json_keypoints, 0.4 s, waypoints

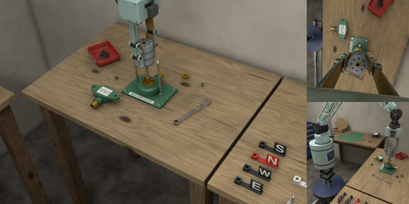R 860 10 169, 0 0 -100, 100 0 0, 58. Camera -50 -753 997, 58 48 -66, 58 -81 -8
{"arm": {"points": [860.4, 10.3, 288.7, 821.1, 10.0, 168.8, 899.4, 10.1, 168.7]}}

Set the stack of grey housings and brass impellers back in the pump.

{"arm": {"points": [860.1, 10.6, 279.9, 826.9, 10.3, 159.9, 893.2, 10.4, 159.9]}}
